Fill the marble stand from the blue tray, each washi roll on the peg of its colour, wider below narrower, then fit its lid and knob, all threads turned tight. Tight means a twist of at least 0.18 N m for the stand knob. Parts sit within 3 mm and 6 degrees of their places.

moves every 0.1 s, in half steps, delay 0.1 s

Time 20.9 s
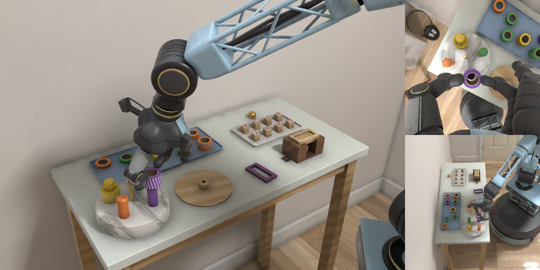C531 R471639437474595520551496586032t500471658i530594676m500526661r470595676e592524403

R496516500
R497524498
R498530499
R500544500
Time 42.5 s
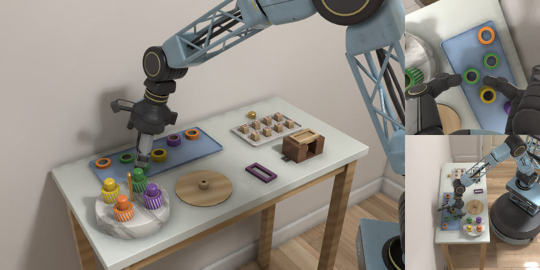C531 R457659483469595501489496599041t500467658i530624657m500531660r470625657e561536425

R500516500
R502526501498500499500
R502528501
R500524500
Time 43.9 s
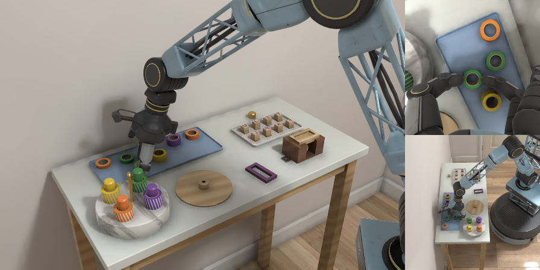C531 R457666483470595500488496599034t500471658i530624657m500528660r470625657e558538427

R500498500t500501499i500496504m500495498r500498502
R500488500500498500500t500502499i500493506m500494498r500496503
R501474498500496500500t500503499r500495504
R502456494500484500500t500504498m500495498r500495504
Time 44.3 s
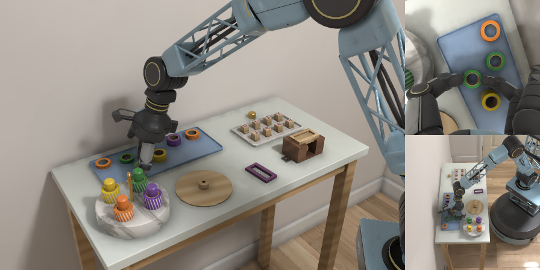C531 R457665483470595500487496599032t500470658i530620661m500526660r470621660e560537426

R502446489500472500500t500505498i500494504m500494498r500492506
R502444478500464500500i500492506m500493498r500492506
R503448466500462500500t500506498i500492506m500492497r500492506
R503452454500460500500i500492505m500491496r500492505
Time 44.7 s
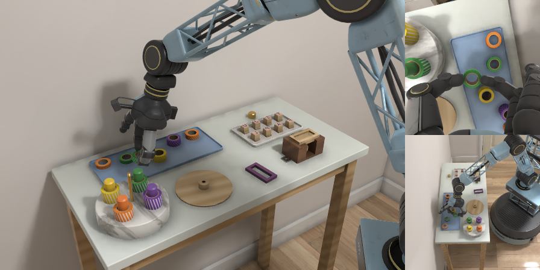C531 R458654479470595494466496594032t500471658i530613666m500526660r470613666e565535426

R507458448500460500500t500507497i500493504m500490496r500492505
R506464445499462502500i500495503m500489496r500493504
R506468442499462502500t500508496i500495503m500488495r500493504
R506474438498460499500i500495503m500487494
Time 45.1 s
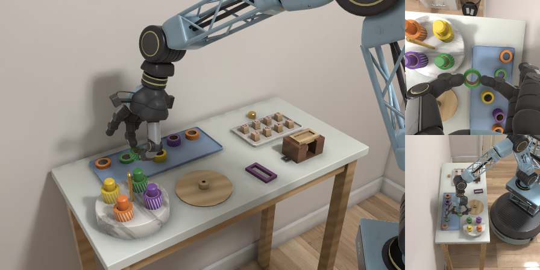C531 R459645468472595486441495581032t500471658i530605671m500526660r470605671e570532424

R506478438498462499500t500509496i500496502m500486494r500495502
R506484442500464500500t500510496i500497501r500496502
R506492449500468500500i500497501m500485493r500496502
R504502464498476499500i500496502r500497502
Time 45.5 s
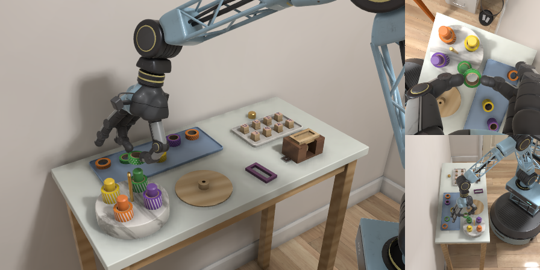C531 R460641455477595479421495561032t500471658i530600674m500526660r470599674e572531422

R502510482498486499500
R500508493
R499504497500498500500t500507496i500497501m500489495r500497501
Rt500505497i500497501m500492497
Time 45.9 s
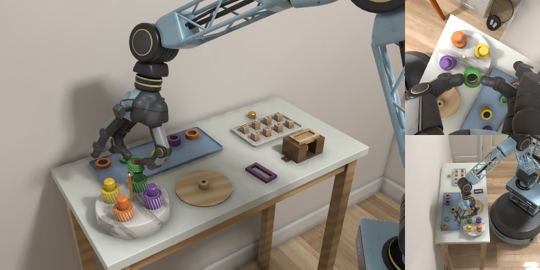C531 R460642451480595477416495554032t500471658i530596676m500526660r470596676e572531423

hold
Rt500505498
R501500498501500498500
R501502498505500496500
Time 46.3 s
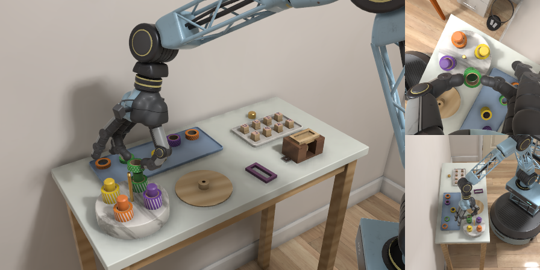C531 R461642451480595477416495554032t500471658i530594677m500526660r470594677e572531422

R501506498509500494500
R499508497510500492500
R498512499507500493500
R500516500
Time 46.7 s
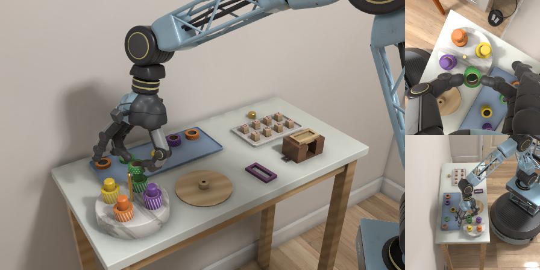C531 R461644451485597482415496553032t500471658i530594677m500526660r470594677e570532421

R502524501
R502528501
R500526500
R500518500
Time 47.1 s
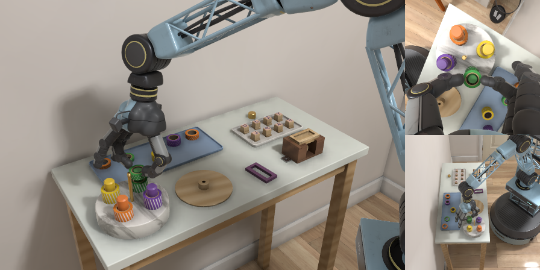C531 R461649451486597483415497553032t500471658i530594677m500526660r470594677e568533422

R500510500
hold
R500500500i500501500r500501500
hold
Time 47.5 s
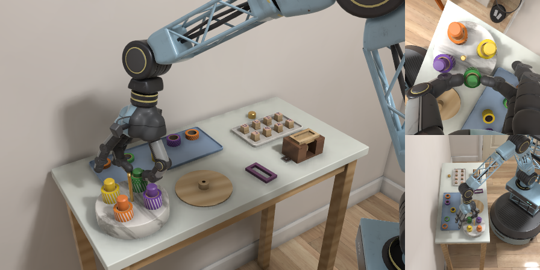C531 R461651451485597483415497553032t500471658i530595676m500526660r470595677e567533422

hold
Rt500504499m500494498
Rt500501499m500498499
R500500500500502500500t500499500m500501500
R500498500
R500486500t500498500m500502500
R501474503500502500500t500496500i500511494m500504500r500511494
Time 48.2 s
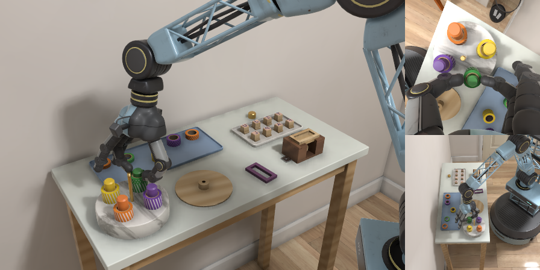C531 R461650451485597483416497554034t500470658i530595676m500527660r470595677e568533422

R505474515502516501500i500517491r500517491
R509484527501530503500i500523486r500519489
R511494538499540502500t500499500i500516489r500516489
R512500545499544502500i500510492r500511492
